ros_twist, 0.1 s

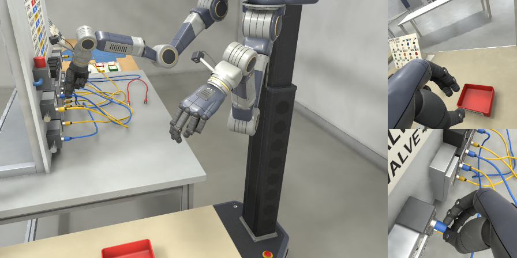R 697 -125 1032, 40 28 -87, 0 -95 -31, 3, tips 14 38 124, 24 58 124, 5 54 126, -10 43 56, -22 41 51. L 413 453 1102, 32 -8 -94, -78 -60 -21, 27, tips 15 -26 124, 23 -68 125, 6 -68 126, -10 -41 66, -22 -39 60. Base. Camera 620 1170 1492, -28 -85 -45, -95 31 1

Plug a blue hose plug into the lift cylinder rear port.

right_twist: {linear: {x: 0.000, y: 0.000, z: 0.000}, angular: {x: 0.00, y: 0.00, z: 0.00}}
right_gripper: {position: 0.000}
right_thumb: {thumb_x: 0.005, thumb_y: 0.010, thumb_z: -0.010}
right_index: {index_x: -0.009, index_y: -0.018, index_z: -0.009}
right_middle: {middle_x: 0.002, middle_y: -0.009, middle_z: -0.010}
right_ring: {ring_x: 0.000, ring_y: 0.000, ring_z: 0.000}
right_little: {little_x: 0.000, little_y: 0.000, little_z: 0.000}
left_twist: {linear: {x: 0.000, y: 0.000, z: 0.000}, angular: {x: 0.00, y: 0.00, z: 0.00}}
left_gripper: {position: 0.027}
left_thumb: {thumb_x: 0.000, thumb_y: 0.000, thumb_z: 0.000}
left_index: {index_x: 0.000, index_y: 0.000, index_z: 0.000}
left_middle: {middle_x: 0.000, middle_y: 0.000, middle_z: 0.000}
left_ring: {ring_x: 0.000, ring_y: 0.000, ring_z: 0.000}
left_little: {little_x: 0.000, little_y: 0.000, little_z: 0.000}
cmd_vel: {linear: {x: 0.000, y: 0.000}, angular: {z: 0.00}}
